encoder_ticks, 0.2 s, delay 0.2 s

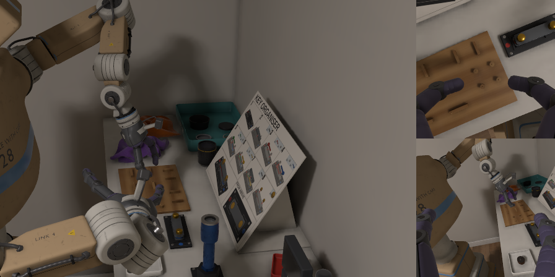R joints 78 50 -65 82 -58 70 153, 384 -162 1132, -29 95 -7, 91 26 -33, 126, tips 0 -74 146, 0 74 147. L joints 122 35 -125 136 -61 -18 -90, 381 237 935, 41 -4 -91, -10 -99 0, 53, tips 0 35 133, 0 -34 134. Torso joints 485. Base. Camera 587 -1134 1716, -4 90 -44, 100 6 3
2933,2621,1308,2985,1384,2841,3789,126,0,-74,146,0,74,147,3434,2441,631,3595,1353,1842,1018,53,0,35,133,0,-34,134,485,0,0,2048

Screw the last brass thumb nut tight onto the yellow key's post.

2933,2621,1308,2985,1384,2841,3789,126,0,-74,146,0,74,147,3433,2441,631,3590,1354,1843,1013,53,0,36,133,0,-35,134,485,0,0,2048
